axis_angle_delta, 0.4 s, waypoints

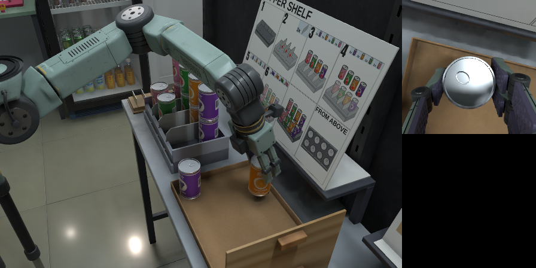R 740 -242 106, 33 8 -94, 24 -97 0, 52. Base. Camera 385 -776 655, 29 75 -59, 93 -37 -1

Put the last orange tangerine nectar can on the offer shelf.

position: -4.3 5.6 6.7; rotation: -0.01 0.00 -1.00 12.0; gripper: 4.2
base: 0.0 0.0 0.0
